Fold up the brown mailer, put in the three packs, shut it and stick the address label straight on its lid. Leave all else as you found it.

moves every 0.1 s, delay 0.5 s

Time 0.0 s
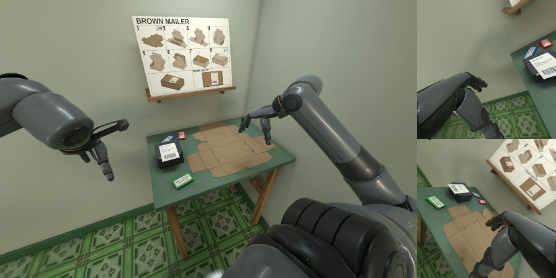C537 R544581365500600501432499573096t517487622i529606624m506607625r482607621e604584287 L422581324500600499568499427096t517513622i529394623m506393625r482393621e390538231 E458537

hold
R500498500 L500498500
R500493500e500493500 L500493500e500493500
R500486500e500486499 L500486500e500486500
R500480500e500480500 L500480499e500480500
R500475499e500478502 L500475499e500478500
R500474499e500477503 L500474500e501477500
R500479500e500480501 L500479500e500479500
R500480500e500480501 L500480500e500480500
R500480500e500481500 L500481500e500481500
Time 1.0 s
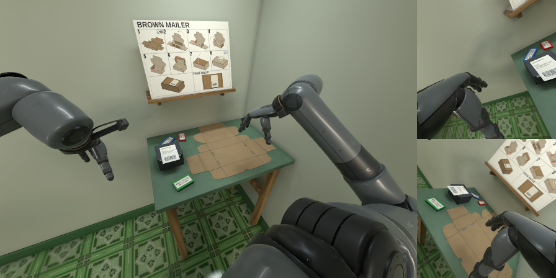C537 R544581365500600501432499573096t517487622i529606624m506607625r482607621e604583288 L422581324500600499568499427096t517513622i529394623m506393625r482393621e390538231 E458537

R500480500e500481500 L500480500e500481500
R500481500e500481500 L500480500e500481500
R500482499e500481499 L500482500e500481500
R500481499e500481499 L500482500e500481500
R500481500e500480500 L500481500e500481500
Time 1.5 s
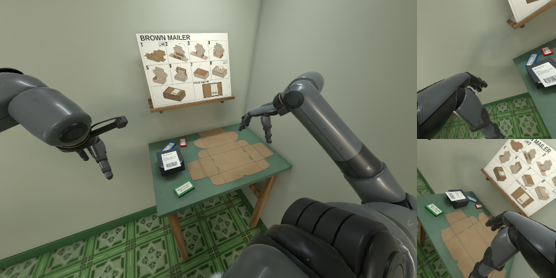C537 R544579365500600501432499573096t517487622i529606624m506607625r482607621e604583288 L422579324500600499568499427096t517513622i529394623m506393625r482393621e391537231 E458537

R500481500e500481500 L500481499e500481500
R500481500e500481500 L500481499e500481500
R500484500e500482498 L500483500e500482500
R499489500e500485496 L500489500e499485500
hold
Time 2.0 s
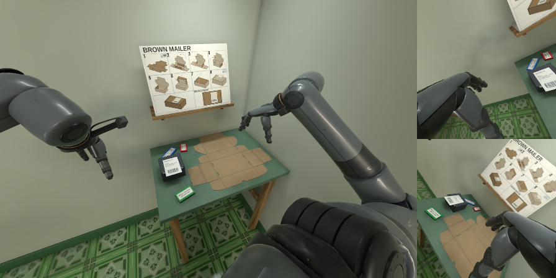C537 R544579365500600501432499573096t517487622i529606624m506607625r482607621e604583288 L422579324500600499568499427096t517513622i529394623m506393625r482393621e391537231 E458537

R500499500
hold
hold
hold
hold
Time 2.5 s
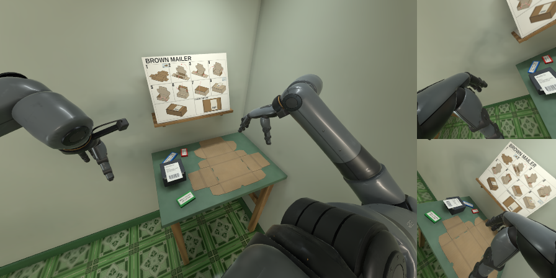C537 R544581365500600501432499573096t517487622i529606623m506607625r482607621e604584287 L422581324500600499568499427096t517513622i529394623m506393625r482393621e390538231 E458537

L501500500500500499500
L505503501501499496500
L510506502503498492500e499503499
L515509503504496487500e498505498
L519511503504494482500e498506498
L524513503505493478500e497508497
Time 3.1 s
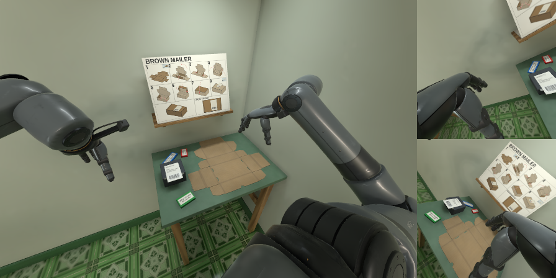C537 R544581365500600501432499573096t517487622i529606623m506607625r482607621e604584288 L422581324501600499568499427096t517513622i529394623m506393625r482393621e390538231 E458537

L528512504505490474500e496511496
L532510504504487469500e496512496
L535508505503485465500e496512495
L535504505502481461500e496516495
L533500506500478456500e496517494
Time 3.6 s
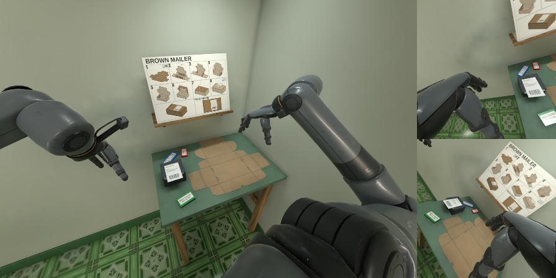C537 R544581365500600501432499573096t517487622i529606623m506607625r482607621e604584288 L432586326527596508572485432096t517513622i529394623m506393625r482393621e389541230 E458537

L529495507498474452500e495516491
L522491509494471449500e495518490
L514488512491468446500e496521491
L504487514487466443500e496522489
L492487516485464439500e496522487
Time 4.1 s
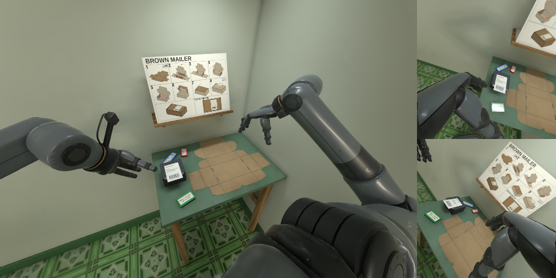C537 R544581365500600501432499573096t517487622i529606623m506607625r482607621e604584288 L453588330576558530565439454096t517513622i529394623m506393625r482393621e387548228 E458537

L478488519483462436500e497523487
L464488520482461433500e498523487
L450491519482460429500e498523484
L437497516484458427500e499524483
L426508510485457428500e500525483
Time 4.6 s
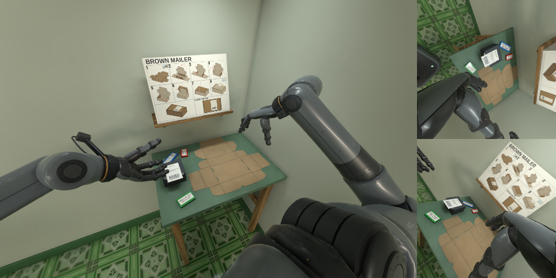C537 R544581365500600501432499573096t517487622i529606623m506607625r482607621e604584287 L458580339564488576491401492096t517513622i529394623m506393625r482393621e385559223 E458537

L422520501487457429500
L423535492487457431500
L429548482488456435500e503522483
L438557473490456440500e503518483
L448558466491456446500e504517484
